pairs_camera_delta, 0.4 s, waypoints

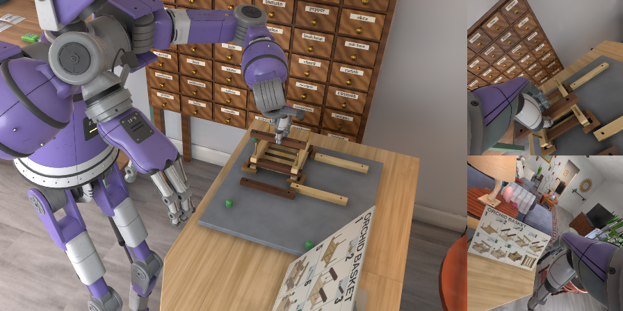R -114 54 715, -2 78 63, 81 39 -45, 96, tips 15 -12 123, 21 106 124, 4 106 125, -13 107 122. L 131 -51 1319, -3 78 63, -37 58 -73, 13, tips 15 -32 124, 24 -60 125, 6 -60 125, -10 -42 56. Base. Camera 927, 3 -78 -63

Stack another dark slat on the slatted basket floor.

R: position x=+0 y=+0 z=+0 | L: position x=-1 y=+13 z=+6 rotation rx=+1.3 ry=+1.3 rz=+0.0 grip=-13 thumb thumb_x=+1 thumb_y=-14 thumb_z=-4 index index_x=-1 index_y=+6 index_z=-2 middle middle_x=-1 middle_y=+9 middle_z=-4 ring ring_x=+0 ring_y=+0 ring_z=+0 | base forward=+0 left=+0 turn_left=+0.0
